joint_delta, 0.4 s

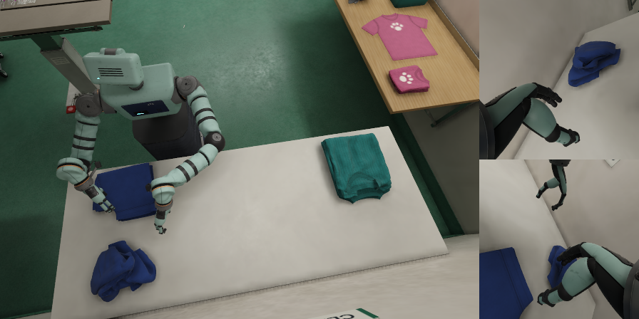R joints 59 36 -4 115 99 -139 67, 544 -189 203, 8 -2 -100, 89 45 6, 65, tips 13 0 105, 18 78 106, 3 78 105. L joints 93 37 -53 74 89 -88 56, 665 44 193, 0 0 -100, -92 40 0, 60, tips 13 -3 104, 18 -75 106, 3 -76 105. Torso joints 177. Base. Camera 831 330 1147, -37 7 -93, 18 98 0

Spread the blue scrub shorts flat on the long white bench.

R502500498500500499502499t500500500i500500500 L499502501501500501499501t500500500i500500500m500501500 B491440487
